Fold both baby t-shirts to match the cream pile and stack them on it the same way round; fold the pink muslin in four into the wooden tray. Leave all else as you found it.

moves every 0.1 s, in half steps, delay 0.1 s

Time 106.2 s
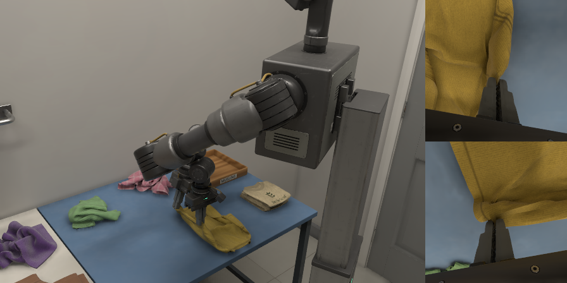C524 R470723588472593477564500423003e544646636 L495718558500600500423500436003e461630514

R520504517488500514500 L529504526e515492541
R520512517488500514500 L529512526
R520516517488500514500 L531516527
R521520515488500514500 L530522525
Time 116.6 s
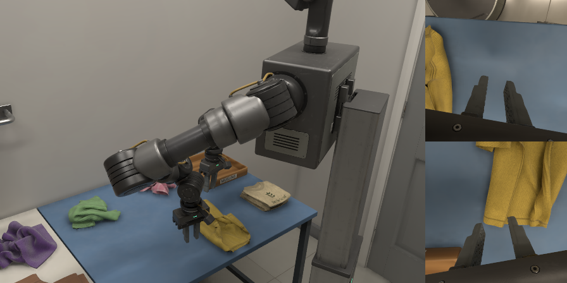C524 R501716610494600495440493420032e549637653 L487713526501599513413507451024e449621472

R484520501503512495500e476494485
R482524500503514495500
R484524501503514495500
R486524502503514495500
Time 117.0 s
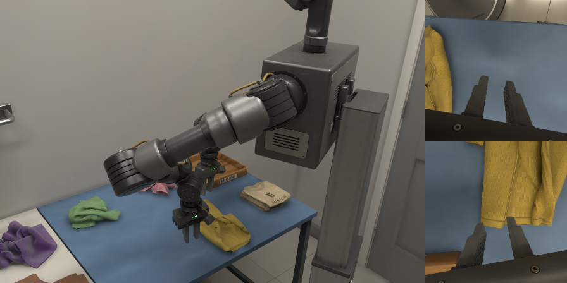C524 R498721610498600497433497426032e545637649 L487713526501599513413507451024e449621472

R486524502505514496500
R488524501504512497500
R490526502503510499500
R493526501500508500500
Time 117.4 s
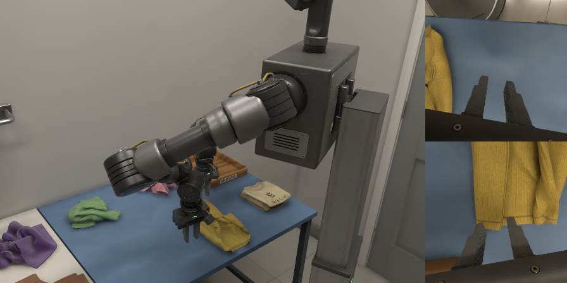C524 R495726610500600500427500432032e542638645 L486713526501599513413507451024e449621472

R496528503500508500500
R498530504500506500500
R498530504500506500500
R497522501
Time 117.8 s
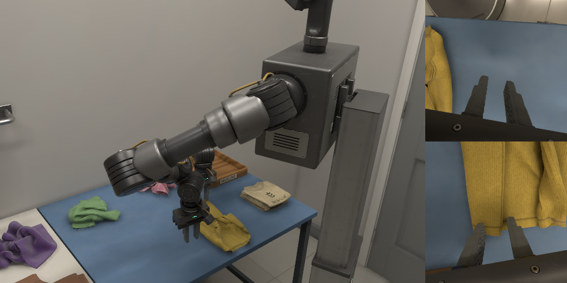C524 R495732611501600500424500435032e542640642 L487713526501599513413507451024e449621472

R498516499
R500508500
R502504501500502500496
R503500504
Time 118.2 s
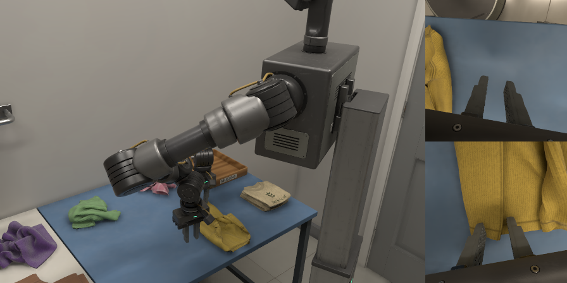C524 R494734611500600500423500436032e542641641 L487713526501599513413507451024e449621472

R503500504500500500490
R504500505
R505500503500500500495
R505500503
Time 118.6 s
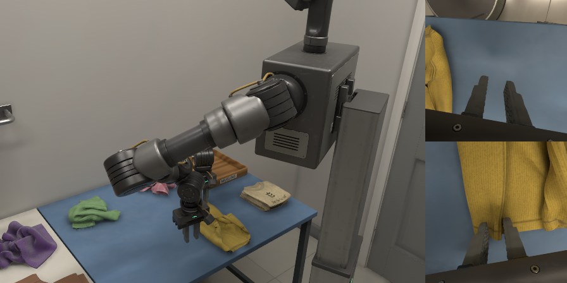C524 R495734612501600500423500436017e543641642 L487713526501599513413507451024e449621472

R505500503500500500495
R504502505
R504502505500500500497
R504500505
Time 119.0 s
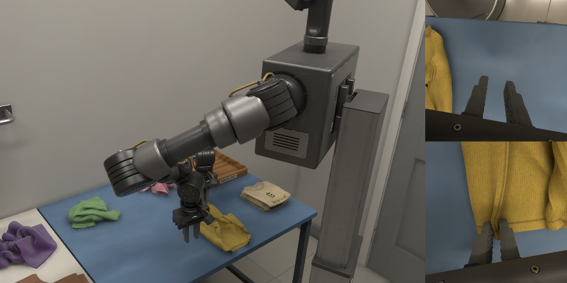C524 R496734612501600500423500436007e544641643 L487713526501599513413507451024e449621472

R504500505500500500495
R504500505
R504500502
R504500502
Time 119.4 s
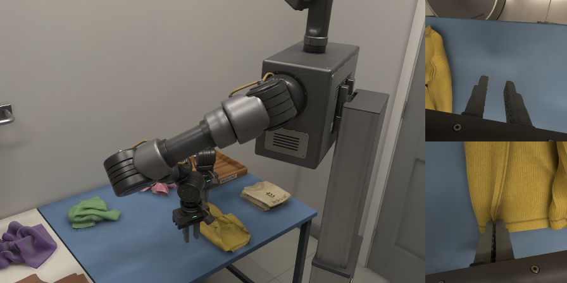C524 R497734613501600500423500436003e545641643 L487713526501599513413507451024e449621472

hold
hold
hold
hold
hold
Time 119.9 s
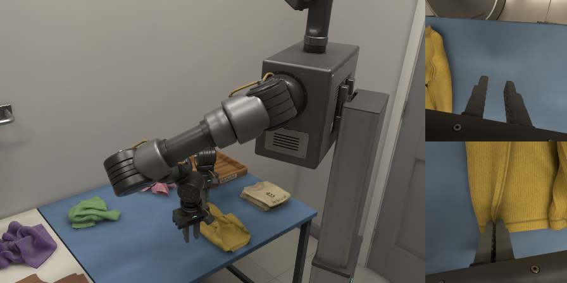C524 R497734613501600500423500436003e545641644 L487713526501599513413507451024e449621472

hold
hold
hold
hold
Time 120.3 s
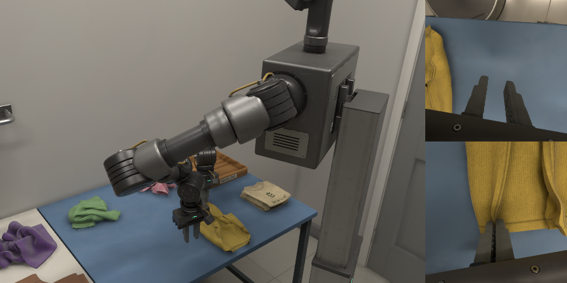C524 R497734613501600500423500436003e545641644 L487713526501599513413507451024e449621472

hold
hold
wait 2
R498494499
R496488495
